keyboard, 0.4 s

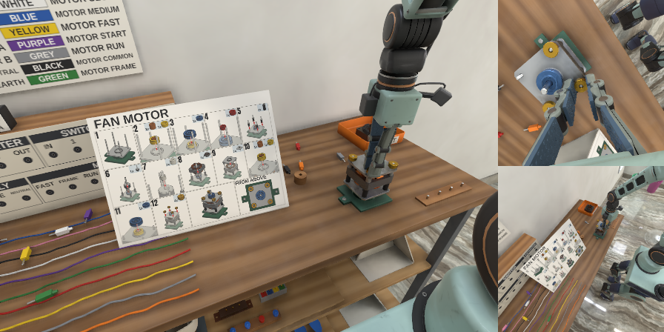R 262 357 474, 0 100 0, -5 0 -100, 18. Base. Camera 489, -3 59 81, 100 6 0

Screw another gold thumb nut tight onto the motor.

> i1 e51 x8
